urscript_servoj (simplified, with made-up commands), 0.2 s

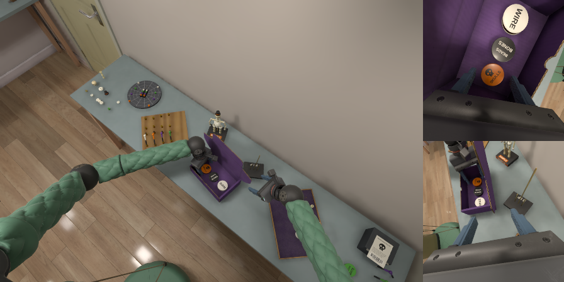R joints 70 44 -95 92 104 -39 -47, 817 -109 208, 10 64 -77, 99 -16 0, 74. L joints 32 29 -46 84 54 -80 -56, 781 166 42, 0 -25 -97, -100 -1 0, 74. Torso joints 931. Base. Camera 442 -145 1266, 35 28 -89, 62 -79 0
right: servoj([1.2294, 0.7596, -1.6607, 1.6056, 1.8080, -0.6878, -0.8137])
right: rq_move(84)
left: servoj([0.5569, 0.5140, -0.8042, 1.4681, 0.9420, -1.4049, -0.9699])
left: rq_move(82)
set_torso([0.931])
set_base([0.000, 0.000, 0.0000])

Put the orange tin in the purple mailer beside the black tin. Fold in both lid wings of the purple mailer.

left: servoj([0.5811, 0.5398, -0.7881, 1.5399, 0.9690, -1.4701, -0.9359])
set_base([0.000, 0.000, -0.0007])
